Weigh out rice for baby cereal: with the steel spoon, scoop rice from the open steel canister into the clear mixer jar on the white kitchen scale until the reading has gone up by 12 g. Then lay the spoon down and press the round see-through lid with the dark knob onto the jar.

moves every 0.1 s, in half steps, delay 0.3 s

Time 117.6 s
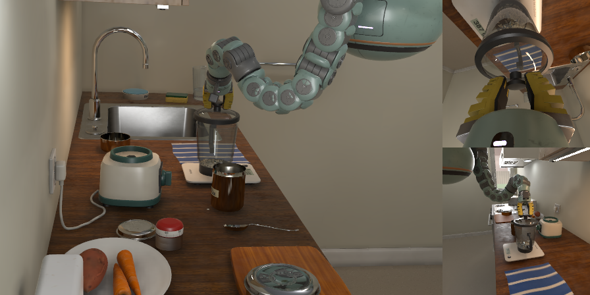C517 R500612716500585553400501499027e526590664

R500508500e499502490
Re500500496
R500500500
hold
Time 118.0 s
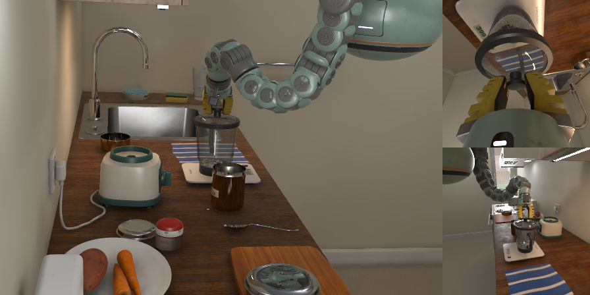C517 R501616716501586550400502499027e524590663

hold
R500502500
R500506500e499500490
hold
hold
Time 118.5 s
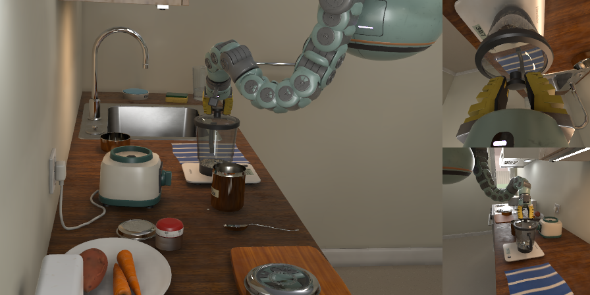C517 R501616717501586550400502499027e524590663

hold
hold
R500500500500500500524
hold
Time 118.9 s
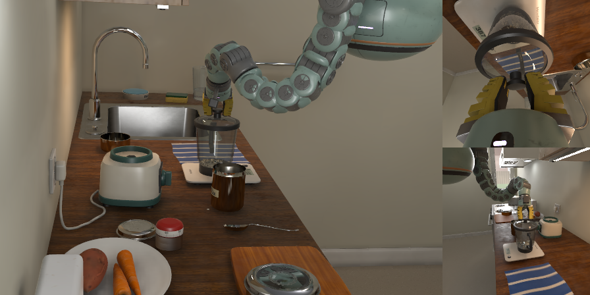C517 R501617717501586550400502499027e524590662

hold
hold
hold
hold
hold
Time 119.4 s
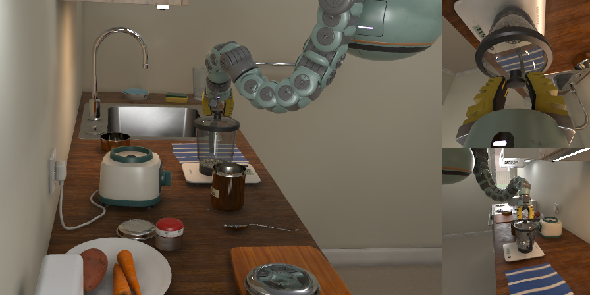C517 R501617717501586550400502499035e524590662

hold
R500500500496500500500
R500500500490500501500e491488504
R500502500483500502500
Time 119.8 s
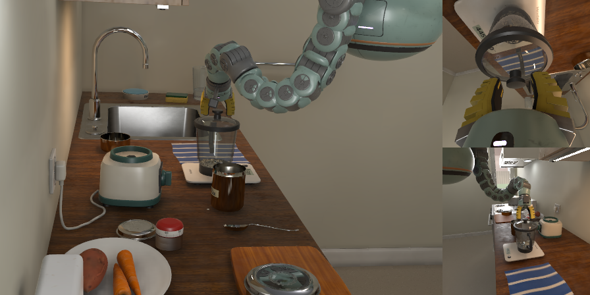C517 R501617717501586550400502499047e524590662

R500502500475500500500e479470521
R501504503468502500500e475460532
R499502502465502501500
R499500502467500502500e486462545
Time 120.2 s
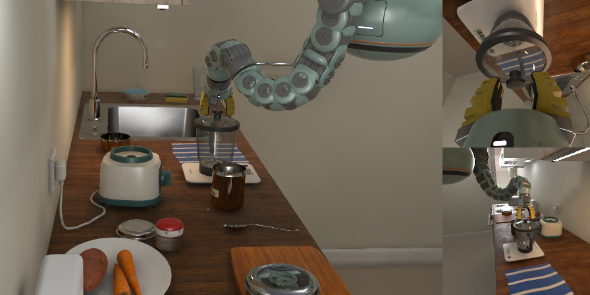C517 R501617717500590544400501499047e522588663

R499500502469500501500e489460540
R498500499477500501500
R499498502487500502500
R500500500495500502500e502490505
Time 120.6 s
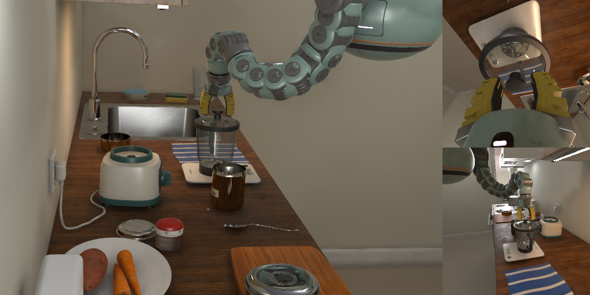C517 R501617717500598522400501499047e518580671

hold
R500500500
hold
hold
